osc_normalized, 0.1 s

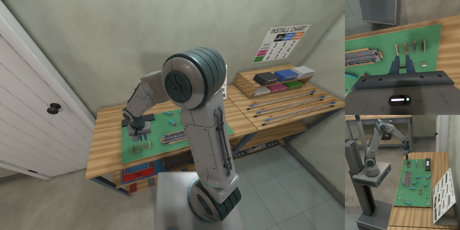R 343 312 132, 0 0 -100, -18 98 0, 16. Base. Camera 2 149 720, 66 -1 -75, -2 -100 0

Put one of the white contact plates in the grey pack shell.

[-0.027, 0.114, -0.079, 0.005, 0.002, 0.011, 0.71, 0.000, 0.000, 0.000]
